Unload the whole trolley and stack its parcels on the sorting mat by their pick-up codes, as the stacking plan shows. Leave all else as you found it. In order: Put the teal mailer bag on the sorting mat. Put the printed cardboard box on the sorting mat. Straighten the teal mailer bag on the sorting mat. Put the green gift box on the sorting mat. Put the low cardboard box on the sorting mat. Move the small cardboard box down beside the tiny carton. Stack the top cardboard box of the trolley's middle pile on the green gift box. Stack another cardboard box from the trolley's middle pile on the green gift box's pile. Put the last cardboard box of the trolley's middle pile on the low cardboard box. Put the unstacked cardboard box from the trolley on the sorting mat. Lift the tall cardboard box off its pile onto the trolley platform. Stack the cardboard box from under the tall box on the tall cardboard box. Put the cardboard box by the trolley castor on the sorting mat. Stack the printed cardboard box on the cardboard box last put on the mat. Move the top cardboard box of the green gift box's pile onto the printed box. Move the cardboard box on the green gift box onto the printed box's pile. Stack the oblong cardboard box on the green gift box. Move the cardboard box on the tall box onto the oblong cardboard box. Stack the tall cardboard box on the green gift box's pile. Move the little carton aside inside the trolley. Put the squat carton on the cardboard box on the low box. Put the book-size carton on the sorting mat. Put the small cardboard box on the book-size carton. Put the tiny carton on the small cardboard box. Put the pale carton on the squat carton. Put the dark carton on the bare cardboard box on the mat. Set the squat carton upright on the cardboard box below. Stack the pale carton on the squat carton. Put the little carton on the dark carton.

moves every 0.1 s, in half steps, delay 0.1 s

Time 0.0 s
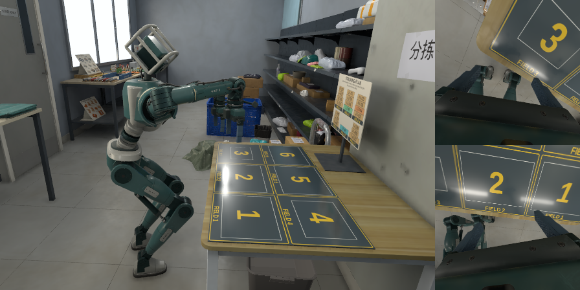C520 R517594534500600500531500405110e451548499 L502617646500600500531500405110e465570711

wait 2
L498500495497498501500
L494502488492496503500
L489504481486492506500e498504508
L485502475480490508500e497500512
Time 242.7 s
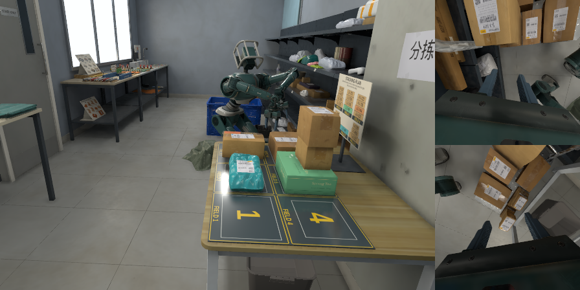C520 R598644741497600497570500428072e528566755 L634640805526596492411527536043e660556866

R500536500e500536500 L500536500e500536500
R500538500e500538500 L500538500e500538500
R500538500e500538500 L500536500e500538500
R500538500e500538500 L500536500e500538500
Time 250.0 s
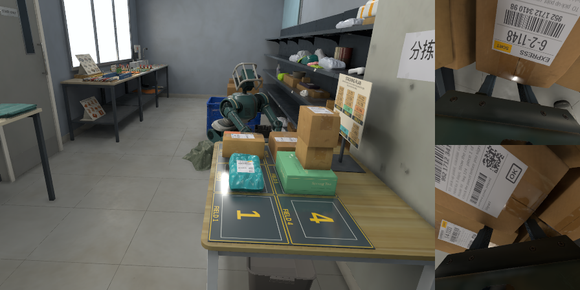C520 R607764747497600496570499428063e555660768 L622765798517598506401517499044e634668853

R507502532504492500504
hold
R507504532505492498504
hold
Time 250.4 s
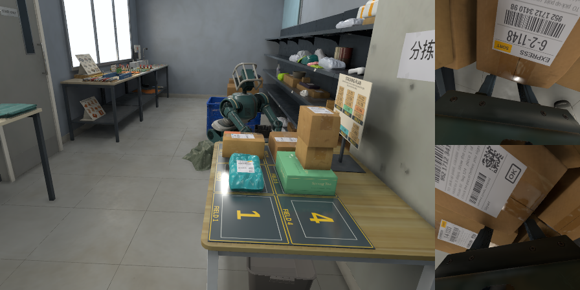C520 R607764746497600495570499429061e555660768 L622765798517598506401517499044e634668853

R507502532504492500504
hold
R509498533 L501482476
R509488533e500480491 L501472476
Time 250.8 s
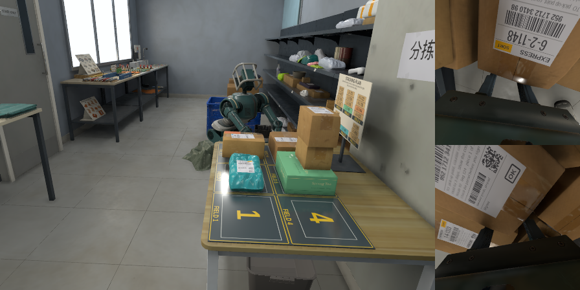C520 R607764746496600495570499429060e555660768 L622765798517598506401517499044e634668853

R507472532e495468482 L501456476
R506454534e485456475 L500436478
R504436533e479446470 L500420478
R507422532e479436470 L501406476
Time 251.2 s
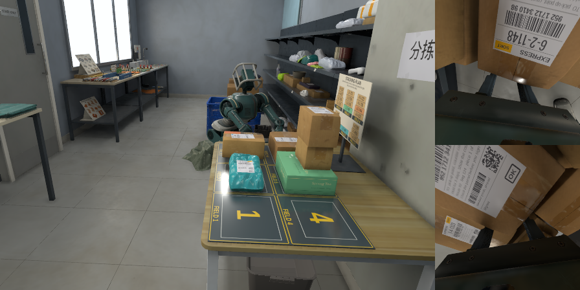C520 R607756747496600495570499429060e553651763 L622757798517598506402517500044e641661853

R507414532 L501398476
R505410531 L501394476
R505412531 L501396479e527438495
R506410529 L502396477e522436495
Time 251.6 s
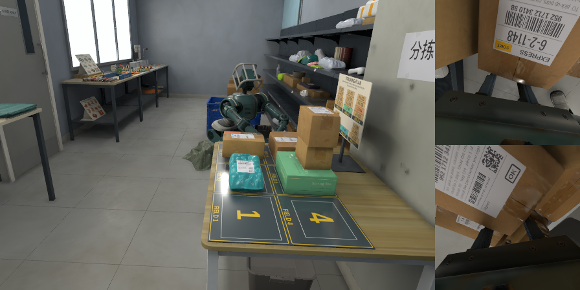C520 R607740746497600495570499428061e549641759 L622741799517598506402517500044e647653853

R506410529 L502396477e518440495
R506408529 L501396479e516442499
R506410529 L501398479e512448499
R504408529 L501396479e511444501
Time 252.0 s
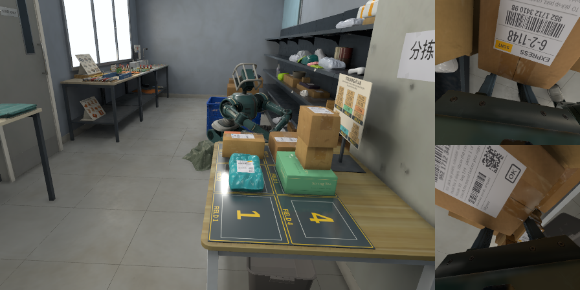C520 R607721746496600496570499428060e543629756 L622721799517598506402517500044e653641853

R504408529 L501396479
R504410529e482452500 L501396479
R507408528e488450503 L503396479
R504408529e485454504 L502398481
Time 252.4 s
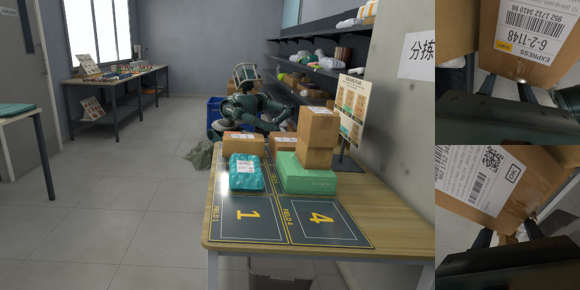C520 R607699746497600496569500428061e538616755 L622699799518598506402518501044e656627855

R504408529e482458505 L500400482
R504412533e486460506 L500404487
R502418543503492499500e483460507 L501410494496494500500
R493432561503498499500e481464507 L502424510495500502500
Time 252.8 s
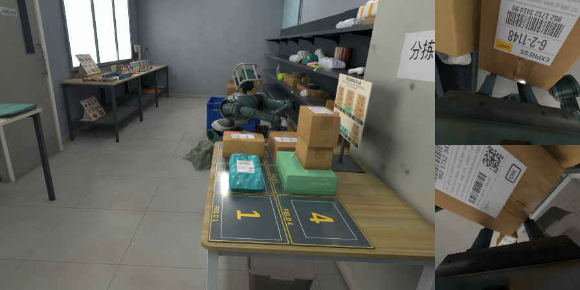C520 R607680747497600496569500428061e535608756 L622680800518598506402518501044e657618857

R486446580503502499500e477466507 L503438526495504502500
R480460597503506499500e477470507 L503454544496508500500
R476470610503508499500e480474506 L500464555496510500500
R471476619503512499500e485472508 L500470560496512500500
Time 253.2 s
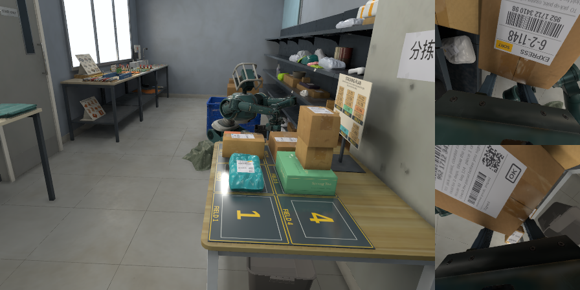C520 R603671759497600497562499421061e530602757 L623670810518598504402518511044e664613866

R472478622503512499500e493470510 L502472561497514501500
R472478622503512499500e501472512 L500472560497514501500
R474478623503512499500e507472512 L497474561495514502500
R475478621501512498500e515466516 L496474560495512502500
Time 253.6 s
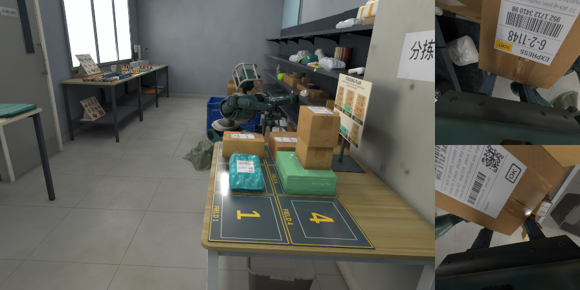C520 R597667778496600497550499413061e528598759 L624666826518598501405517525044e669611875

R478478618501512498500e524462520 L499474557497512501500
R489476610501512498500e535462524 L510472549497514501500
R505474600501512498500e547462527 L523472540497514501500
R526474584501512498500e558464532 L543472525497514501500
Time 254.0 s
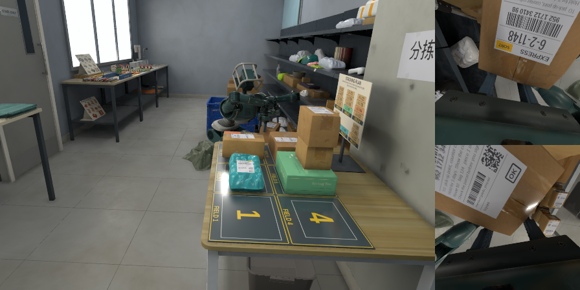C520 R592663799496600498535499406061e531591762 L625662841518598498410517540044e675609889

R548474572502514496500e567466537 L561472512497514501500
R567472559502514496500e570472538 L577472502497512501500
R579468552502514496500e573478542 L587470495496514500500
R584468547500514496500e571482545 L588472492496516500500
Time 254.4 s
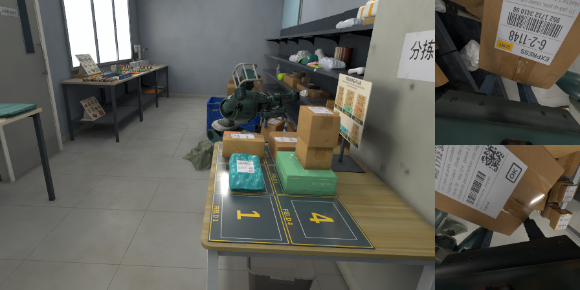C520 R601658813495600499519500402060e547584771 L642656847517598495418517555043e679612911

R582470546500514496500e567486546 L584472492497514501500
R577470544500512496500e561488545 L577474493497512501500
R569474537500510496500e551490542 L563478493497510501500
R552480530500506496500 L544482492497508501500
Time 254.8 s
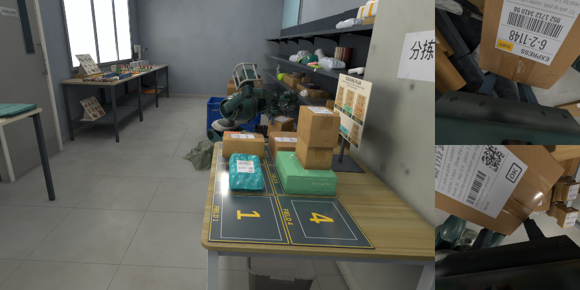C520 R616653820494600500505500400060e559582779 L661652848516598492426517565043e679615921

R536484522500502496504 L522486491497504501500
R523488516 L506490492
hold
hold
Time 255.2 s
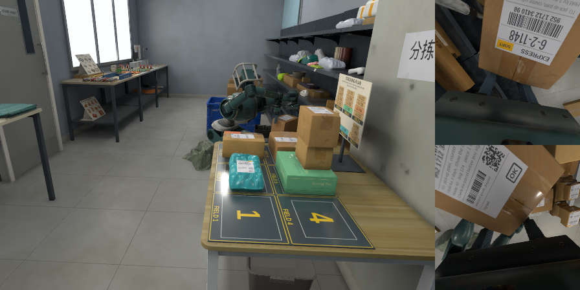C520 R621652822495600500500500400060e561582781 L667650847515598491429517569043e679615922

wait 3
R508486511e505490507 L489488490e501488489
R508478511e505480507 L489480490e501480489
R510470511e505472507 L488470492e500470491
R510462511e505466507 L488464492e500464491
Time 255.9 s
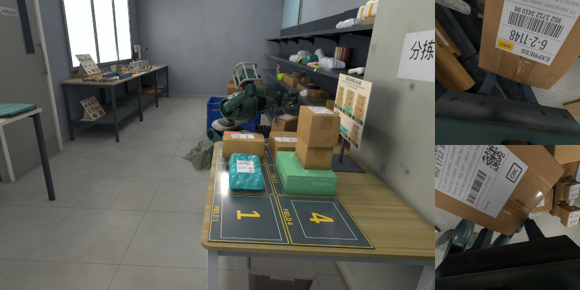C520 R621650822495600500500500400060e561579781 L667648847515598491429517569043e679612922

R510452511e505458507 L488454492e501456489
R510446511e505452509 L488448492e501450489
R510440511e503452508 L488442492e499448488
R509440509e503454508 L488442492e500450487
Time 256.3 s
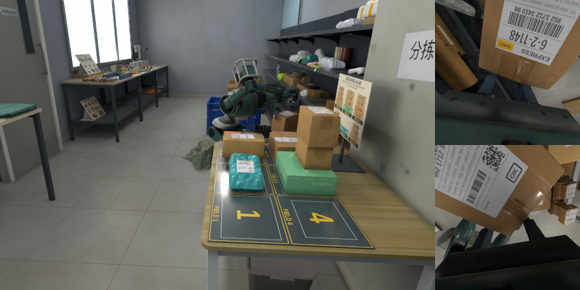C520 R621640822495600500500500400060e561570781 L668639847515598491429517569043e679603922

R508448511e505456507 L486450491e501454489
R508454511e505456507 L488454492e501454489
R510454511e505456507 L488456492e501454489
R508450511499496497500e507454508 L488454492e501454489
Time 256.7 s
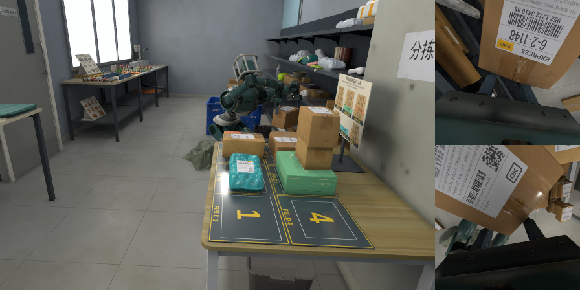C520 R621630822495600500500500400060e561561781 L667628847515598491429517569044e679594922

R508448511e505452507 L488452492e501452489
R508448511e505452507 L488450492e501450489
R510448511e505452507 L488450492e501450489
R510448511e505452507 L488450492e501450489
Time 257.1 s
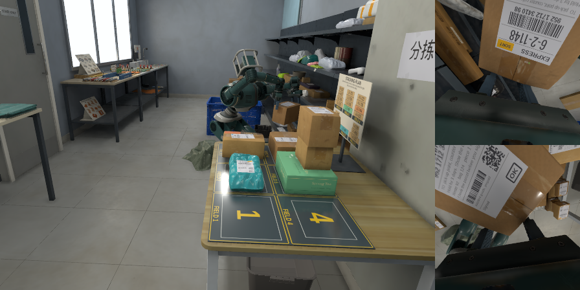C520 R621621822495600500500500400060e561551781 L667619847515598491429517569043e679584922

R508448511e505452507 L488452492e501450489
R508450511e505452507 L488452492e501450489
R510450511e505452507 L488452492e501450489
R510450511e505454507 L488452492e501450489
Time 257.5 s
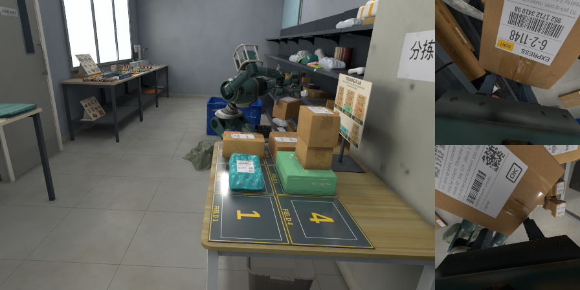C520 R621611822495600500500500400060e561541781 L668609847515598491429517569043e679574922

R508450511e505454507 L488452492e501452489
R508448511e503454508 L486450491e501452489
R508450511e505456509 L488452492e501454489
R510454511e505456507 L488456492e501456489
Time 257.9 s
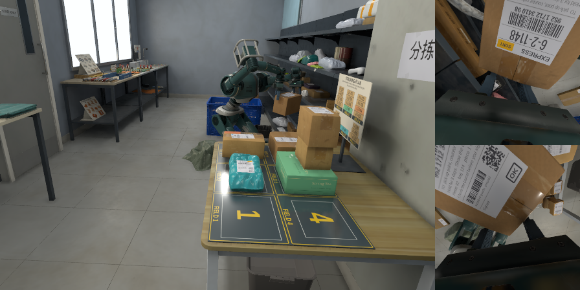C520 R621601822495600500500500400060e561532781 L667599847515598491429517569043e679564922

R510452511e505456507 L488454492e501454489
R508452511e505456507 L486454491e501454489
R508452511e505456507 L486454491e501454489
R510454511e505456507 L488456492e501454489
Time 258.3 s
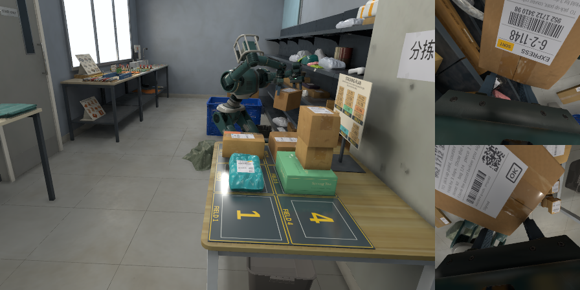C520 R621592822495600500500500400060e561522781 L667590847515598491429517569043e679555922

R510458511e507456508 L488460492e500456491
R508464511e508460506 L488468492e502460492
R508472511e508472506 L488476492e500470491
Re505486507 L488484492
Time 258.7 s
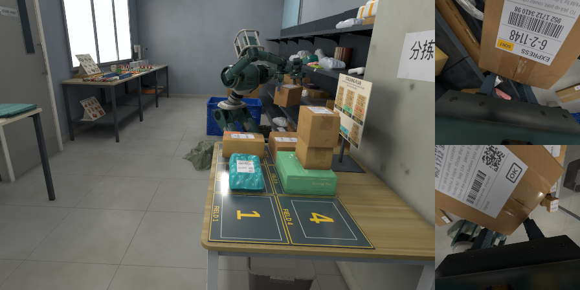C520 R621585822495600500500500400060e561515781 L667583847515598491429517569043e679548922

R511490510
hold
hold
hold
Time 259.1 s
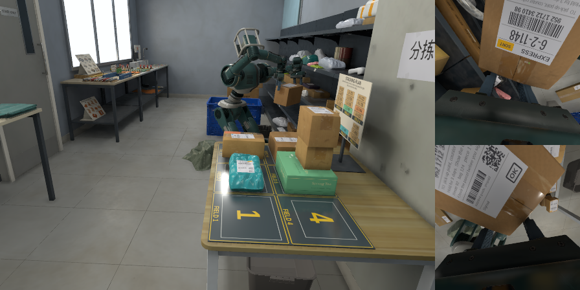C520 R621584822495600500500500400060e561515781 L668583847515598491429517569043e679548922

B499499502
B496496506
B491492512
B486487519
B482482525
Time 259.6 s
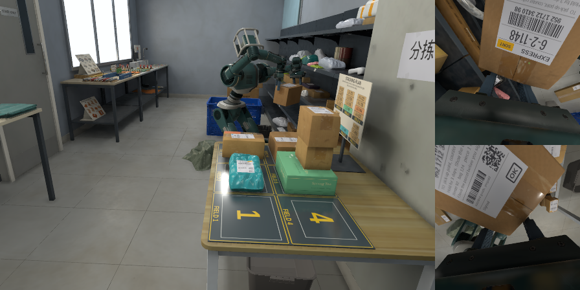C520 R619584824495600500503500400060e560515782 L665583850515598492428517567043e672548927

B479479531
B475475536
R507492512 B472471541
B469469545
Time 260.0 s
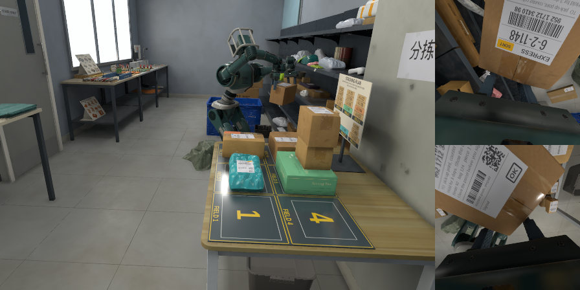C520 R612584829495600499511500401060e557515782 L655583860516598493422517560043e658548936

B467466549
B465464551
B463462554
B462461556
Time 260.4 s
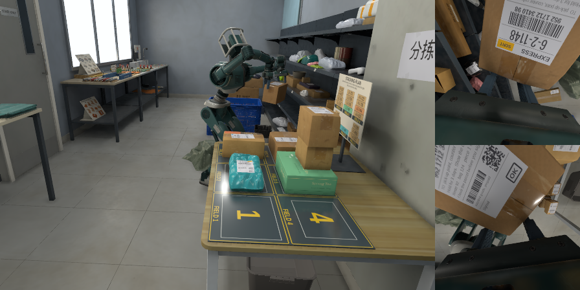C520 R596584839495600499527500404060e549515783 L634583876517598496413517547043e619548953

B462461557
B461460557
B462461555
B463462554
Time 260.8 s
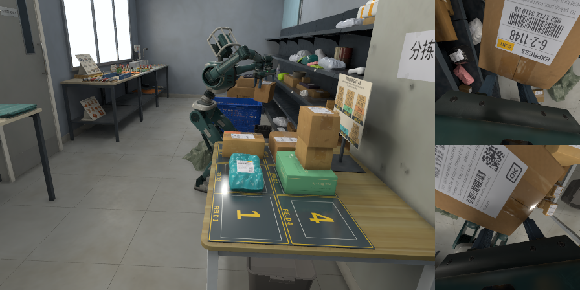C520 R578584845495600498543500410060e541515783 L609583889518598499407517531043e582548962

B465463553
B467466549
B469469545
B472472540
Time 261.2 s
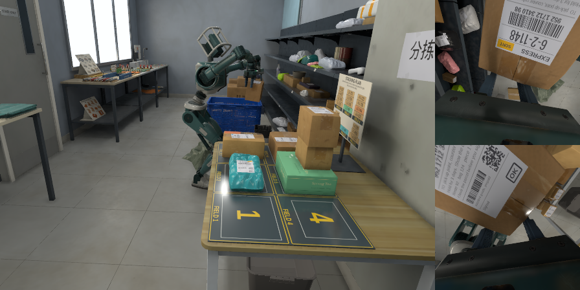C520 R563584848496600497556500417060e536515781 L588582895518598501403517518043e555548964

B475475536
B479479531
B483483526
B487487519
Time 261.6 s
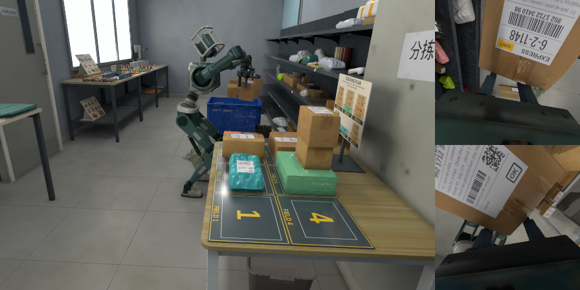C520 R549584849496600497565500424060e531515779 L568582899518598503402517506044e526548963

B491491513
B495496506
B497498499
B493496489
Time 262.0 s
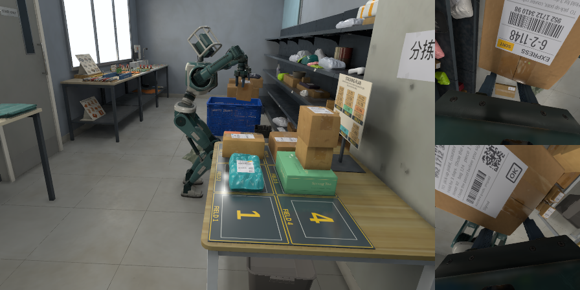C520 R546584849496600497568500427060e530515779 L563582899517598504402517503043e520548962

B486492478
B479488467
B472484457
B466481448
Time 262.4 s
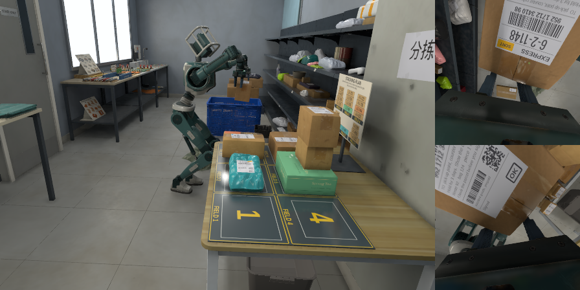C520 R541584841496600497563500423060e520515772 L561583890517598503402517508043e522548955

B462479441
B458477434
B454475428
B451474424
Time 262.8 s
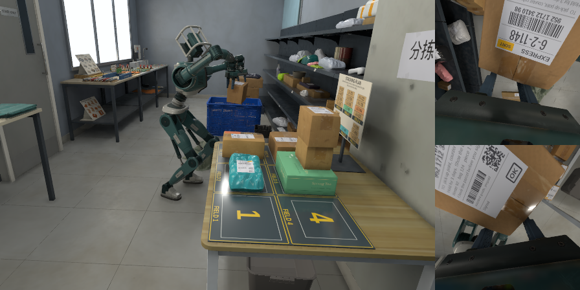C520 R518584815495600498546500411060e479515750 L548583860518598499406517528043e523548928

B450473422
B450473423
B450474423
B452475426
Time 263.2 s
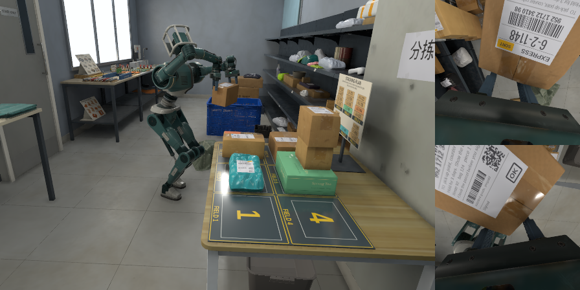C520 R486584792495600499524500403060e432515737 L525583828517598495415517550043e517548900

B455476429
B458477435
B463480442
B468483450
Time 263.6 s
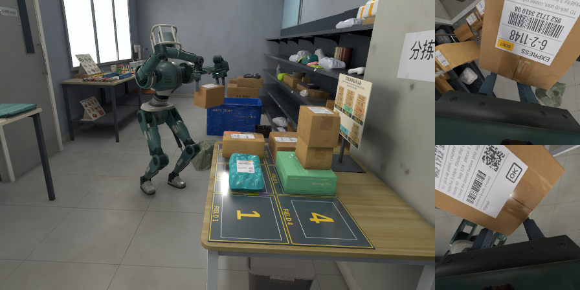C520 R454584778495600500503500400060e392515736 L500582805516598492427517566043e508548878

B474485458
B481488469
B487492479
B494496490
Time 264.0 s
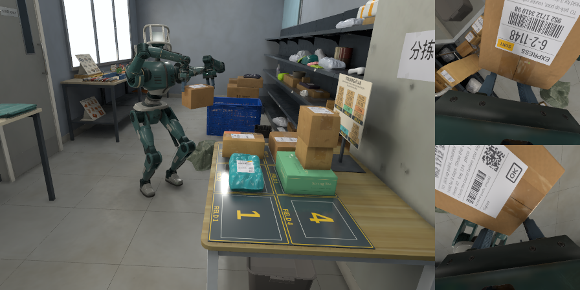C520 R435584774495600501491500400060e372515739 L484582795515598490436517574043e501548868

B501498497
B507497500
B513494501
B518490500
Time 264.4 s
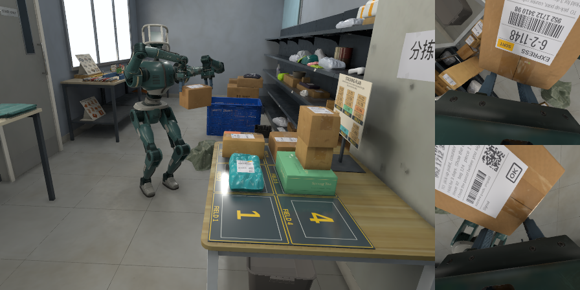C520 R434584772495600500490500400060e372515736 L483582793514598490436517575043e502548865

B524487500
B530484500
B535481500
B540479500
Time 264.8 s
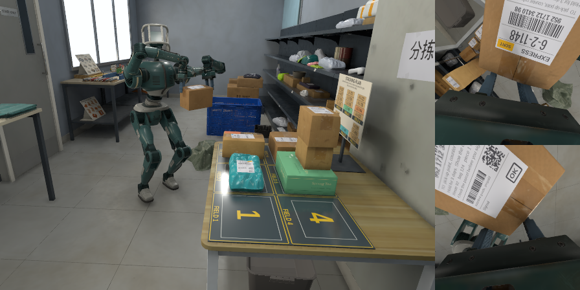C520 R437584759495600500490500400060e374515722 L486582780514598490436517575043e505548851

B544477500
B549475500
B553473500
B556471500
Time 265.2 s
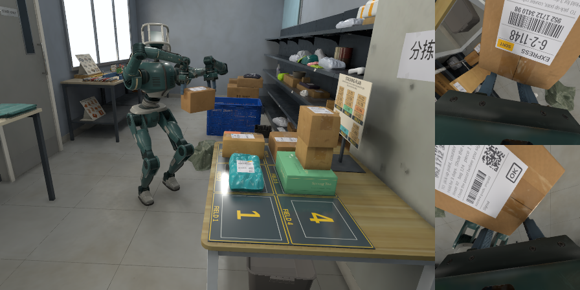C520 R441584740495600500490500400060e378515705 L490582761514598490436517575043e508548834

B558470500
B561468500
B562467500
B562467500
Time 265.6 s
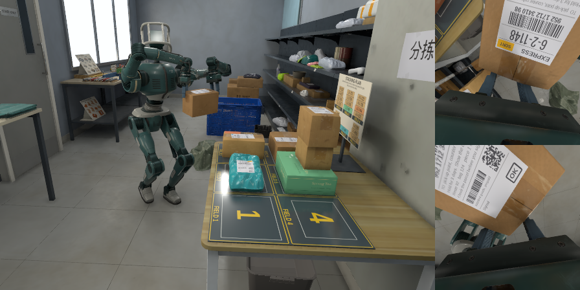C520 R448584708495600501490500400060e386515669 L497582729514598490436517575043e516548799

B564467501
B565467501
B564467500
B562468500
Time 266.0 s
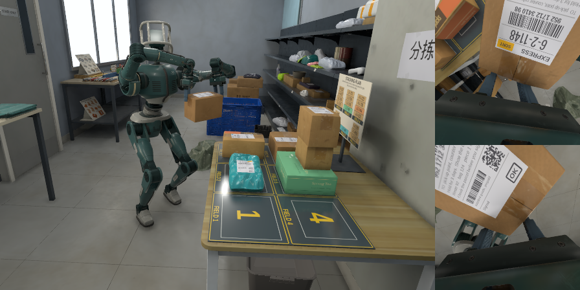C520 R455584677495600501491500400060e392515638 L504582698514598490436517575043e522548768

B560469500
B558470500
B555471500
B552473500
